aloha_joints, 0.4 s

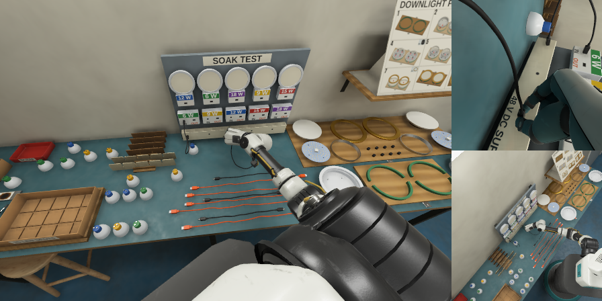R joints 9 31 79 59 -27 -101, 563 -456 56, 71 -47 -53, 55 83 0, 0, tips 16 38 124, 16 60 127, 7 45 63, -10 43 56, -22 42 51. Torso joints 438. Base. Head -36 50. Camera 54 -51 717, 52 -38 -77, -59 -81 0
[0.149, 0.546, 1.374, 1.032, -0.478, -1.763, 0.00, 0.016, 0.038, 0.124, 0.016, 0.060, 0.127, 0.007, 0.045, 0.063, -0.010, 0.043, 0.056, -0.022, 0.042, 0.051, 0.438, 0.000, 0.000, 0.000, -0.629, 0.868]

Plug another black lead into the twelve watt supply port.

[0.191, 0.545, 1.325, 1.065, -0.486, -1.809, 0.00, 0.017, 0.047, 0.121, 0.017, 0.048, 0.122, 0.007, 0.045, 0.063, -0.010, 0.043, 0.056, -0.021, 0.041, 0.052, 0.438, 0.000, 0.000, -0.001, -0.629, 0.868]
